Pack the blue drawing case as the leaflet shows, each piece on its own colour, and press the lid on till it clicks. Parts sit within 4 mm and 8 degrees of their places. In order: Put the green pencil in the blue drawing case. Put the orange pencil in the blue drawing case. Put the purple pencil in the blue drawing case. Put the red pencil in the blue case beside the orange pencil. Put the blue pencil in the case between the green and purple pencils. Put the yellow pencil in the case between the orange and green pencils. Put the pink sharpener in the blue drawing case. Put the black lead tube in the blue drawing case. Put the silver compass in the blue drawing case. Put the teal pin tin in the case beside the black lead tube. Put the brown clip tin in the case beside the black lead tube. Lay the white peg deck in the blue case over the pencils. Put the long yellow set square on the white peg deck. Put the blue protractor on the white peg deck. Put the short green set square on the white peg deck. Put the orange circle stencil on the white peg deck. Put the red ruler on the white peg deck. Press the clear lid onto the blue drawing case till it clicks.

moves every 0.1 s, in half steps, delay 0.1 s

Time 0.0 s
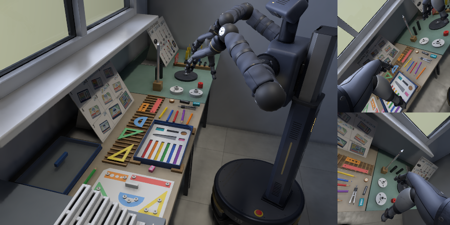C531 R550632619500600500421500561096t515488623i521606624m504606625r487607622l472604602e612586673 L541624539500600500579500439096t515512623i521394624m504394625r487393622l472396602e585605453

hold
B500500498
B500500491
B500500482
B500500472
R502500502 B500500464
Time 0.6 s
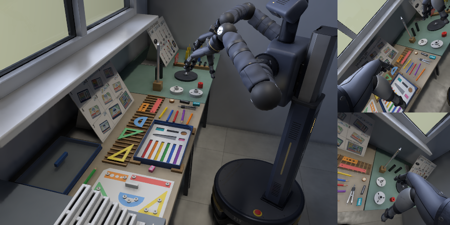C531 R552632622500600500423500564096t515488623i521606624m504606625r487607622l472604602e615586674 L540624543500600500577500436096t515512623i521394624m504394625r487393622l472396602e582605455

R502500502 L500500502 B500500457
B500500450
L502498502 B500500443
R502500502 B500500436
L500500502 B500500431
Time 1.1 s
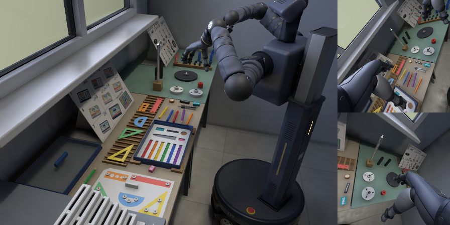C531 R565632640500600500436500577096t515488623i521606624m504606625r487607622l472604602e634586679 L537624564500600500564500423096t515512623i521394624m504394625r487393622l472396602e563605468

B500500427
B500500425
L502500500 B500500422
B500500420
B500500419
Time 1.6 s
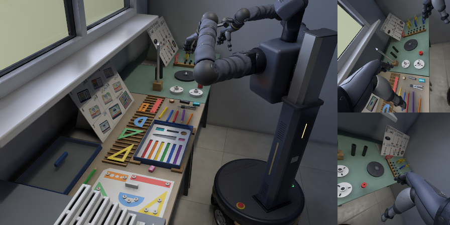C531 R589632661500600500461500592096t515488623i521606624m504606625r487607622l472604602e666586678 L541624595500600500539500408096t515512623i521394624m504394625r487393622l472396602e539605496

B500500420
B500500422
B500500425
B500500428
B500500432
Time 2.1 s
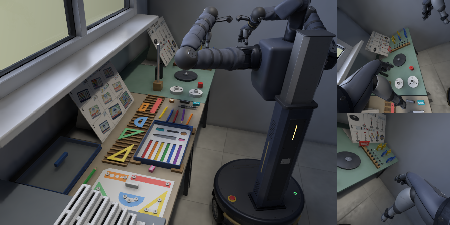C531 R619632674500600500490500599096t515488623i521606624m504606625r487607622l472604602e698586667 L554624626500600500510500401096t515512623i521394624m504394625r487393622l472396602e522605532

B500500437
B500500444
B500500451
B500500458
L499500499 B500500466
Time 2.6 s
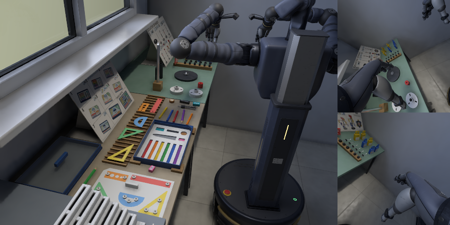C531 R643632677500600500512500599096t515488623i521606624m504606625r487607622l472604602e720586653 L569624645500600500488500401096t515512623i521394624m504394625r487393622l472396602e518605562

B500500475
R497500500 B500500483
L498500499 B500500492
B497500499
B490500503
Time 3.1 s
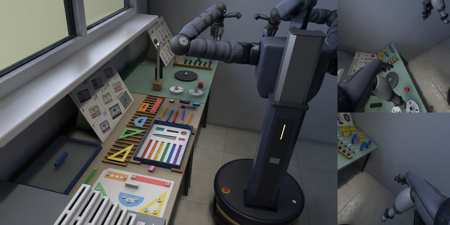C531 R651632678500600500519500598096t515488623i521606624m504606625r487607622l472604602e727586646 L575624650500600500481500402096t515512623i521394624m504394625r487393622l472396602e518605573

B481500506
B471500509
B462500511
B455499513
B449499515
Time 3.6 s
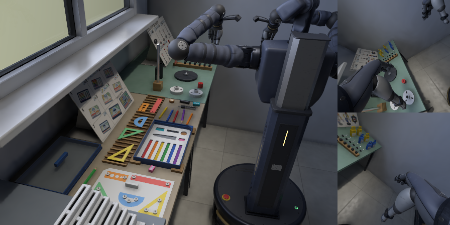C531 R645633663500600500516500599096t515488623i521606624m504606625r487607622l472604602e723587636 L570624633500600500484500401096t515512623i521394624m504394625r487393622l472396602e515605557

L500498497 B443499514
R500498497 B438499515
B435499517
B433499517
B432499518
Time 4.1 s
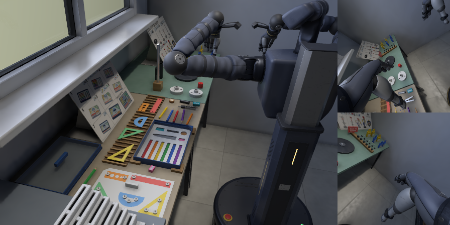C531 R634632630500600500510500599096t515488623i521606624m504606625r487607622l472604602e713586609 L561624595500600500490500401096t515512623i521394624m504394625r487393622l472396602e511605518

B432499518
B434499518
B438499517
B442499515
B447499513
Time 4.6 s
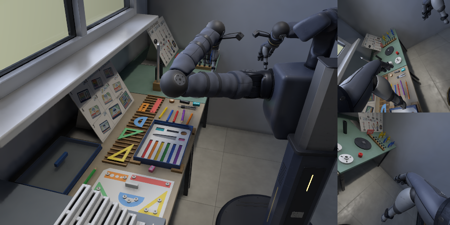C531 R624632592500600500503500600096t515488623i521606624m504606625r487607622l472604602e704586577 L553624553500600500497500400096t515512623i521394624m504394625r487393622l472396602e509605472

B453499512
B461499510
B469500507
B478500504
B487500504
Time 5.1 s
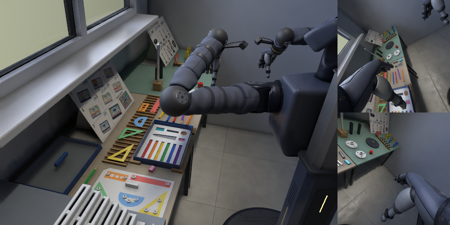C531 R619632569500600500500500600096t515488623i521606624m504606625r487607622l472604602e700586556 L550624528500600500501500400096t515512623i521394624m504394625r487393622l472396602e509605442

hold
B501500507
B504500515
B505500526
L498500497 B507500534
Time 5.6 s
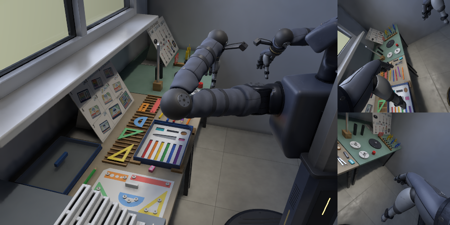C531 R616632568500600500496500600096t515488623i521606624m504606625r487607622l472604602e698586555 L548624524500600500504500400096t515512623i521394624m504394625r487393622l472396602e510605436

B509500542
R497500499 B510500550
B511500558
B513501563
L499500498 B514501568
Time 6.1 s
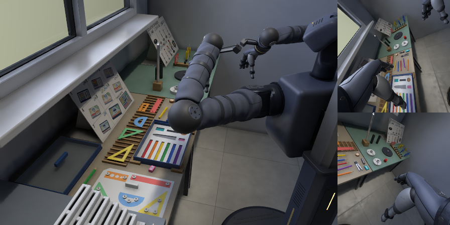C531 R595632567500600500478500597096t515488623i521606624m504606625r487607622l472604602e680586568 L537624511500600500522500403096t515512623i521394624m504394625r487393622l472396602e515605419

B515501573
B516501576
B516501579
B516501581
B516501581
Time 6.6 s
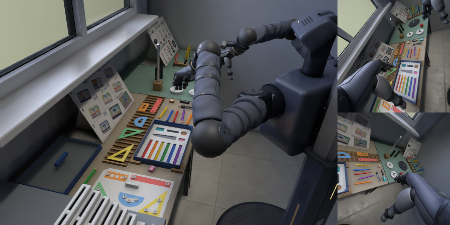C531 R565632559500600500451500587096t515488623i521606624m504606625r487607622l472604602e647586584 L525624489500600500549500413096t515512623i521394624m504394625r487393622l472396602e530606395

B516501580
R500500500 B516501578
B515501575
B514501571
B513501565
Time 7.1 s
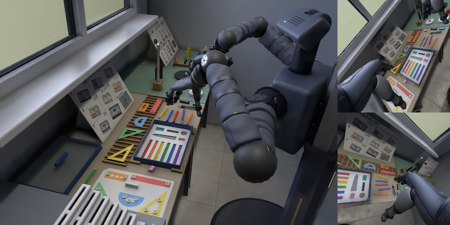C531 R537632542500600500428500569096t515488623i521606624m504606625r487607622l472604602e608586589 L520624463500600500572500431096t515512623i521394624m504394625r487393622l472396602e553606375

B512501559
B511501552
B510501544
B508500536
R501500503 B505500527
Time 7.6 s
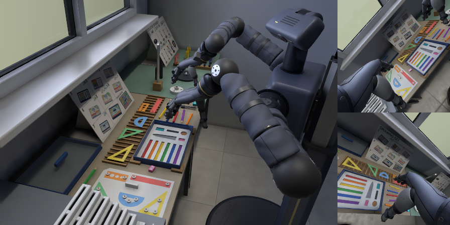C531 R522632525500600500415500553096t515488623i521606624m504606625r487607622l472604602e580586586 L521624445500600500585500447096t515512623i521394624m504394625r487393622l472396602e572606364

B503500518
L502498501 B502500509
R501500503
L499500504
hold
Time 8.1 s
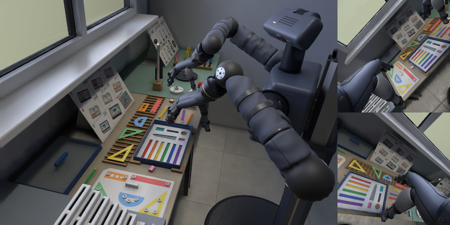C531 R519632522500600500413500549096t515488623i521606624m504606625r487607622l472604602e572586584 L522624441500600500587500451096t515512623i521394624m504394625r487393622l472396602e578605362

hold
hold
E490500
E465500
E432500
E404500
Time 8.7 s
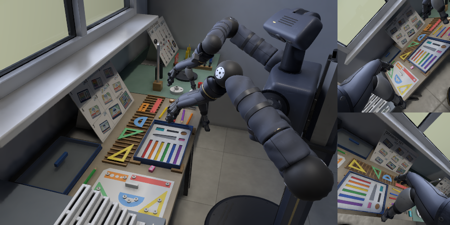C531 R519632522500600500413500549096t515488623i521606624m504606625r487607622l472604602e572587584 L522624441500600500587500451096t515512623i521394624m504394625r487393622l472396602e578605362

E391500
E398500
E424500
hold
hold
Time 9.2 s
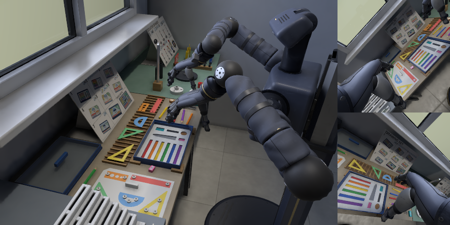C531 R519632522500600500413500549096t515488623i521606624m504606625r487607622l472604602e572586584 L522624441500600500587500451096t515512623i521394624m504394625r487393622l472396602e577605362

hold
hold
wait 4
Li498500500m500512501r500507501l500501500
Li496500500m500543488r500533498l502518507
Li495500500m501559464r502561474l505549500
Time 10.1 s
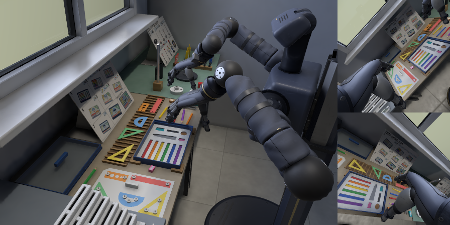C531 R519632522500600500413500549096t515488623i521606624m504606625r487607622l472604602e572586584 L522624441500600500587500451096t515512623i521394624m504396626r487394622l472396602e578605362

Lm502545454r502555453l507563475
Li498500500m502520465r504532452l505544455
Lr502506471l503516461
Lm501502493r500501491l501501481
Lm500501495r500500494l501500493
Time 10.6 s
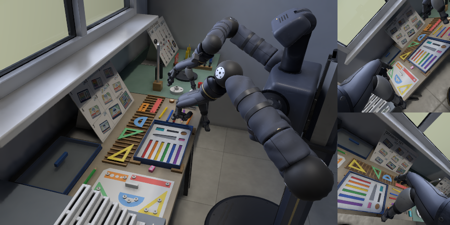C531 R519632522500600500413500549096t515488623i521606624m504606625r487607622l472604602e572586584 L522624441500600500587500451072t515512623i516395624m506456579r490460572l478461568e578605362

Rm500499500 Ll501500495
Ri498500500m500488501r500494501l500499500 Lr500500498l501500498
Ri496500500m500457488r500467498l502482507 Lr500500499l500500499
Ri495500500m502442464r502438474l505451500
Rm502455454r502444453l507437475
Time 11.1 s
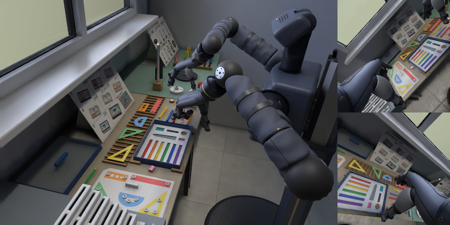C531 R519632522500600500413500549095t515488623i519606624m504589625r487596623l472600604e572586584 L522624441500600500587500451072t515512623i516395624m506457574r490460567l479461560e578605362

Ri498500500m502480465r503468451l505456455
Rl503483458
Rm500498493r500499491l500499479
Rm500499495r501500498l501500496
R502504510t500507501i500493501r500501496l501501498 L492504502500496500500t500493502i500507502
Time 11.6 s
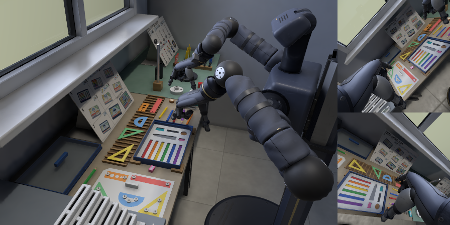C531 R519632522500600500413500549072t515488623i516605624m506544578r490539570l478538562e572586584 L522624441500600500587500451072t515512623i516395624m506457574r490460566l479461560e578605362

R509514527t500512501i500489501r500501496 L478516504500488500500t500488501i500511501
R515526550t500513501i500488501 L459532509500476500500t500489501i500512501
R519536576t500511498i499487492l500500499 L438546514500464500500t500490499i500511495
R523544591t500511492i500486487 L423554516500456500500t500493496i499505498
R526548594t501514483i501487483 L417558515500454500500t500496498i499504496e394500523
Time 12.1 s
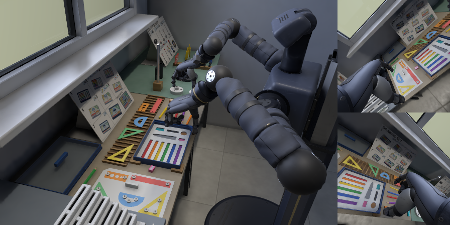C531 R522638532500600500413500549050t515502624i515590624m506543574r490540566l479539560e578590594 L513630442501600500594500467052t515500624i516409625m506457574r490460566l479461560e571601364

R526546592i501490489 L415560516499454502500t500496499i500502500
R526546592t500510489i501490495 L415560514499452502500t500494502i501507500m500500499r500500499l500499498
R526546592t500510496i501490499 L417560513500452502500t500499499i500500499m500499500r500499500l500499500
R526546594t501511499i501489500 L417560513500452502500t500498501i500502500l501500500
R526546594t501510500i500495500 L417560513499450502500t500495501i500505499m500500498r500500498l501500498e401642581
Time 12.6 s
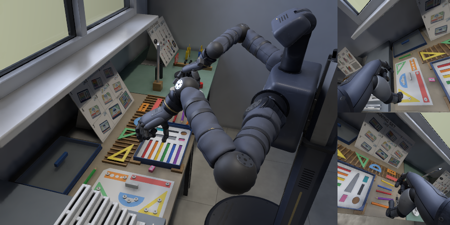C531 R530652561500600500413500549020t516522606i517569608m506543574r490540566l479539560e602604616 L487648447501600501599499515041t515492623i515415622m506456574r490460566l478461559e532624377

R526546594i501496500 L417562515498450500500t500503500i500498500m500500501r500501500l501500500e425594579
R529546596t500499500i500498499 L418560519498452500500t498502497m500500501e440552571
R529546596t500500498i502490497m500500498r500500498l500500498 L418560517498454500500r500500501l500500501e449542569
R526546592500502500500t500501500i500499500m500501500r500501500l500499500 L417560515499454502500e456544571
R525544591t500501499i500498500r500501500l500499500 L417560515499452502500e458538577
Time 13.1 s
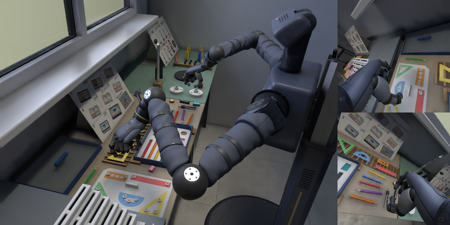C531 R537664584500600500413500549010t517528606i518562607m506543573r490540566l479539559e622612623 L467663450501600501585499553043t514493621i515413621m506456574r490460566l479461559e518639393

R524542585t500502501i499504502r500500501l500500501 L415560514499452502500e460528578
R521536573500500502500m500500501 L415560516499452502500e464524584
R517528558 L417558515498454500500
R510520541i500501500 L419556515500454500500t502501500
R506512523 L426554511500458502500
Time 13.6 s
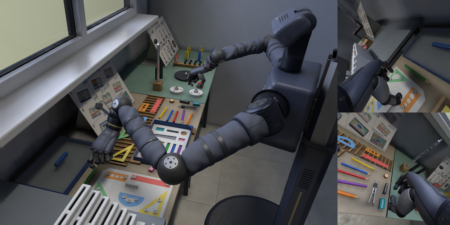C531 R543674606500600500413500549008t517531607i518563608m506544574r490540566l478539560e639617625 L444680455501600500553500585044t513493620i515413621m506456574r490460566l479461559e508647415

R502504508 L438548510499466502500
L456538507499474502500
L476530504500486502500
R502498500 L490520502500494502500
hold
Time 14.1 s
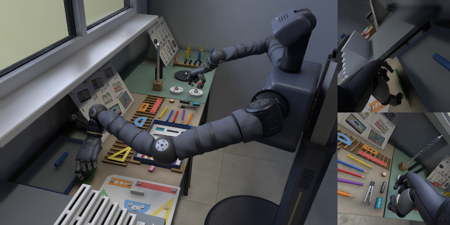C531 R544676609500600500413500549008t517531607i518564608m506544574r490540566l478539560e641618625 L430692457501600500528500596045t515494620i515413621m506456574r490460566l479461559e503648436

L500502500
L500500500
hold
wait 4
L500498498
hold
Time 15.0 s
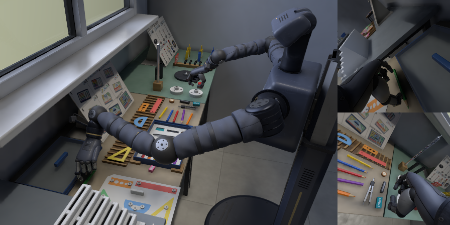C531 R544676609500600500413500549008t517531607i518564608m506544574r490540566l478539560e641618625 L429694457500600500527500596045t515494621i515413621m506456574r490460566l479461559e503648437

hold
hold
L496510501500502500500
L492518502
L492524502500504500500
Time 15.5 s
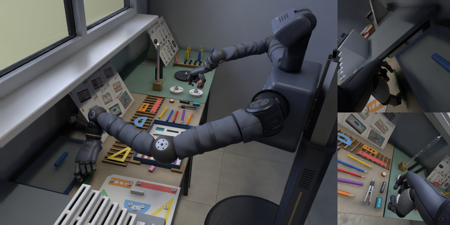C531 R544676609500600500413500549008t517531607i518564608m506544574r490540566l478539560e641618625 L429695457500600500527500596045t515494621i515413621m506456574r490460566l479461559e503648437

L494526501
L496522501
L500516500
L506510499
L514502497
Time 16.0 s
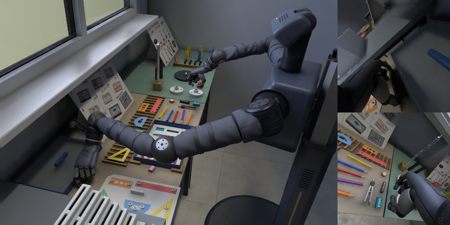C531 R544676609500600500413500549008t517531607i518564608m506544574r490540566l478539560e641618625 L428700457500600500529500596045t515494621i515413621m506456574r490460566l479461559e504650439

L519500495500498500500
L521500495
L522500496500498500500
L517498496
L508490498500498500500
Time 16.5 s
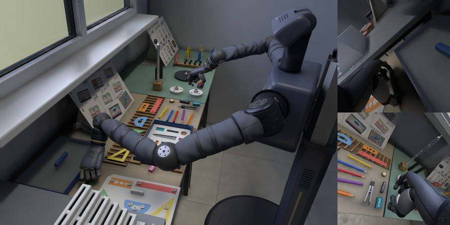C531 R544676609500600500413500549008t517531607i518564608m506544574r490540566l478539560e641618625 L433701456500600500527500596045t515494621i515413621m506456574r490460566l479461559e505653434

L502482500
L500476500e493484496
L500474500
L502476500
L502484500
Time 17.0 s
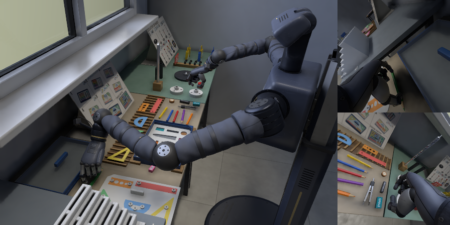C531 R544676609500600500413500549008t517531607i518564608m506544574r490540566l478539560e641618625 L433695456500600500527500596045t515494621i515413621m506456574r490460566l479461559e505651432

hold
L500498500
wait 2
L502500500500514500500t500495494i500508488
L502500500502530500500t501488486i501511486
L503502497502546500500t501488487i501510488
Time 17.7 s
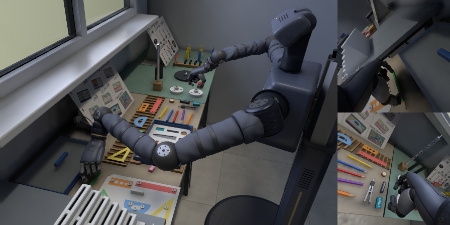C531 R544676609500600500413500549008t517531607i518564608m506544574r490540566l478539560e641618625 L434694456500600500531500595042t515493620i515416619m506456574r490460566l479461559e505650430

L503500497503558497500t501490492i502509496
L506502499503564497500t501492497i502510499
L504502499503566497500t501489499i501510500
L504500499503568497500i500505500
L504500499503566497500i500503500e523480436
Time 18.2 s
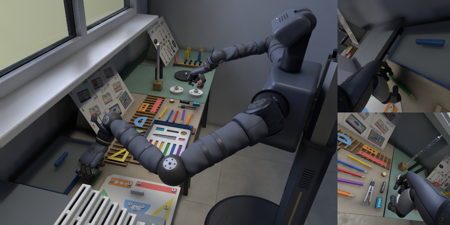C531 R544676609500600500413500549008t517531607i518564608m506544574r490540566l478539560e641618625 L435694456503600502580497560014t517474606i518434608m506456574r490460566l479461559e511650410

L506502499503566497500t500502499i501506498m500500499
L504500499503566497500t500504500i500502500m500501500
L504500499501566498500t500499500
L504502499501562498500t500499500i500501500
L504504499501554496500t501491497i502508496m500500498r500499498l500500498
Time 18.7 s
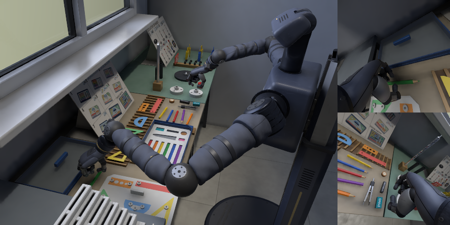C531 R544676609500600500413500549008t517531607i518564608m506544574r490540566l478539560e641618625 L436694455506600500600494507011t517473606i518437607m506457574r490460566l479461559e515646400

L502506500500544498500t500499500i500499500m500499500r500500501l500500501
L500512500500530500500r500500501l500500501
L502518500501516498500
L502512500t500501501
L500504500500500500500
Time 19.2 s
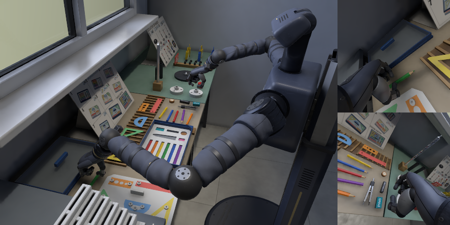C531 R544676609500600500413500549008t517531607i518564608m506544574r490540566l478539560e641618625 L437697455508600497595491472008t517470606i518437607m506456574r490460566l479461560e517645397

hold
hold
hold
L500504500500500502500
L498508500501500504500
L498514499501498506500
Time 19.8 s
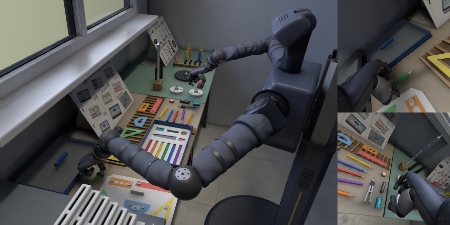C531 R544676609500600500413500549008t517531607i518564608m506544574r490540566l478539560e641618625 L437698455508600498595492471009t517470607i518436607m506456574r490460566l479461560e517645397

L498520499502496508500
L498524500501498506500
L500524500
L500520500
L500514500
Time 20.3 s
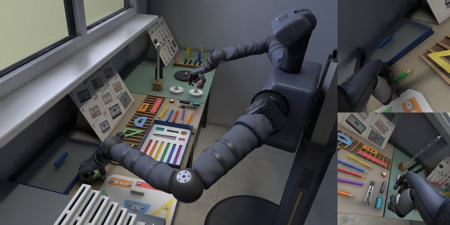C531 R544676609500600500413500549008t517531607i518564608m506544574r490540566l478539560e641618625 L436703455503600499596497473009t517470607i518436607m506456574r490460566l479461560e519647396

hold
hold
hold
Lt500495500i500504501
hold
Li500504501
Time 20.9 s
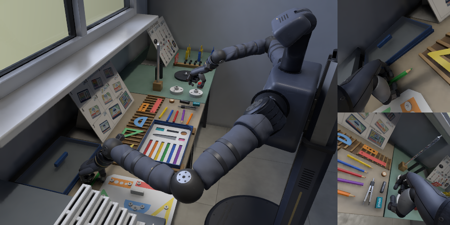C531 R544676609500600500413500549008t517531607i518564608m506544574r490540566l478539560e641618625 L436705455503600499596497473006t517468607i518438607m506456574r490460566l479461560e519648396

Lt500498500i500504501
Li501505501
Lt500502499i500501499
Lt500499498i500502498m500500498r500500498l500500498
R498500500 L501506498m500500497r500500497l501500497
L501500498t501496498i501503499m500500497
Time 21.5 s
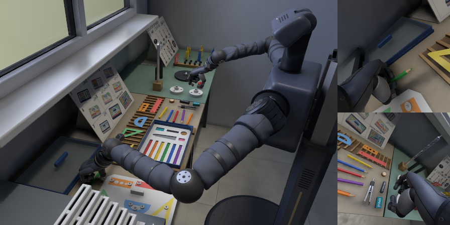C531 R544676609500600500413500549008t517531607i518564608m506544574r490540566l478539560e641618625 L436705455503600499596497473003t517466606i518442607m506456574r490460566l479461559e519648396

L501492498m500500497r500500497l501499497
L504476501i500503500m500500497r500500497
L508458506m500500497l500500498
L528452522502500500500i500503499m500500497r500500497l500500498
L560460540504500499500t500497500m500500497l500500498e509480479
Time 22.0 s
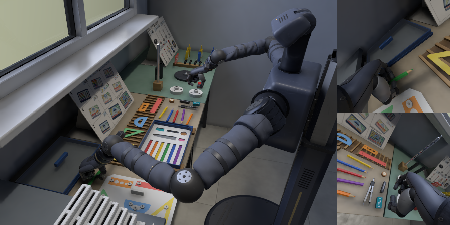C531 R543676609500600500413500549008t517531607i518564608m506544574r490540566l478539560e641618625 L437700456503600499596497473000t518465605i518443607m506456569r490460561l479460555e519646395

L581474551504498501500m500500497r500499498l500499498e511484479
L591486555504498501500i501503498m500500497
L594496559504500499500t500497499r499499499l500499499
L592498559504500499500
L590498560506500499500r499499499
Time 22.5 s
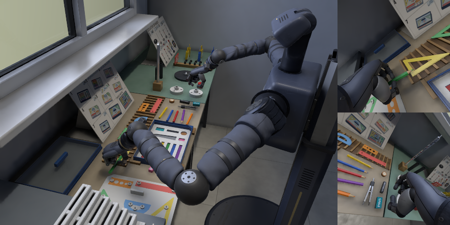C531 R544676609500600500413500549008t517531607i518564608m506544574r490540566l478539560e641618625 L458694469502600503596498474000t518464606i519443607m506456564r490459559l479459553e521643391

L592498559
L592498559504500499500
L592500559506498499500
L591500557e489534536
L589500558504500499500e487538545
